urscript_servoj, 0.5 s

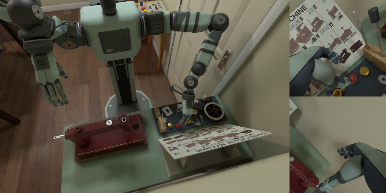R joints 161 38 65 111 78 -24 -21, 437 -184 479, 0 0 -100, 100 0 0, 81, tips 13 -10 103, 18 89 104, 3 90 105, -11 90 102. L joints 115 68 30 119 8 21 -59, 474 256 105, 8 -27 -96, -99 9 -11, 47, tips 13 -10 104, 20 -69 106, 5 -69 105, -8 -34 55. Torso joints 782. Base. Camera 750 -7 849, -52 13 -85, 24 97 0
servoj([2.8147, 0.6638, 1.1276, 1.9329, 1.3548, -0.4117, -0.3609]) # right
rq_move(0) # right
set_thumb([0.013, -0.010, 0.103]) # right
set_index([0.018, 0.089, 0.104]) # right
set_middle([0.003, 0.090, 0.105]) # right
set_ring([-0.011, 0.090, 0.102]) # right
servoj([2.0134, 1.1828, 0.5263, 2.0788, 0.1388, 0.3657, -1.0357]) # left
rq_move(106) # left
set_thumb([0.013, -0.010, 0.104]) # left
set_index([0.020, -0.069, 0.106]) # left
set_middle([0.005, -0.069, 0.105]) # left
set_ring([-0.008, -0.034, 0.055]) # left
set_torso([0.782])
set_base([0.000, 0.000, 0.0000])

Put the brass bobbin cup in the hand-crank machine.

servoj([2.8124, 0.6641, 1.1268, 1.9342, 1.3532, -0.4089, -0.3599]) # right
servoj([1.9006, 1.4237, 0.8011, 2.0528, 0.3407, 0.3682, -1.1763]) # left
set_thumb([0.013, -0.009, 0.104]) # left
set_index([0.020, -0.070, 0.106]) # left
set_middle([0.005, -0.069, 0.106]) # left
